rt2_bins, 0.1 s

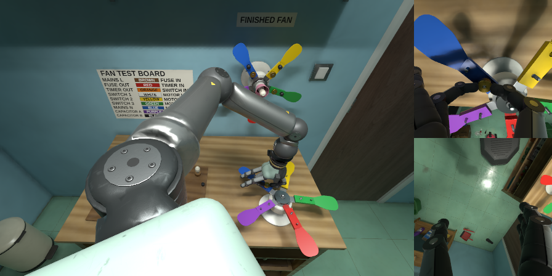R 521 -271 453, 0 0 -100, 0 100 0, 126, tips 0 -75 145, 23 74 147, 0 74 147, -23 74 147. L 508 354 114, -5 3 -100, 84 -54 -6, 18, tips 0 21 129, 23 -103 128, 0 -15 130, -23 -103 128. Base. Head 64 42. Camera 92 74 785, 32 66 -67, 90 -44 0

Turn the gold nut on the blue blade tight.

0 128 128 128 128 128 128 0 128 128 128 128 128 128 128 128 128 128 128 128 128 128 128 128 128 113 249 128 128 128 128 128 128 128 128 128 128 128 128 128 128 128 128 128
